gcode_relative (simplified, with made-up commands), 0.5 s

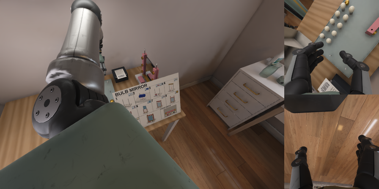R 92 -351 371, 0 -12 -99, 100 4 -1, 126, tips 0 -79 143, 23 77 145, 0 78 144, -23 78 145. L 251 706 946, -45 -40 -80, -23 91 -33, 43, tips 0 31 145, 23 -30 147, 0 -30 147, -23 -30 147. Base. Head 49 53. Camera 102 58 1486, 40 45 -80, 75 -66 0

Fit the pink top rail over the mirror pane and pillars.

T2 G91 G1 X-116.5 Y69.9 Z-50.4 A4.9 B-16.4 C-15.0 S43.2
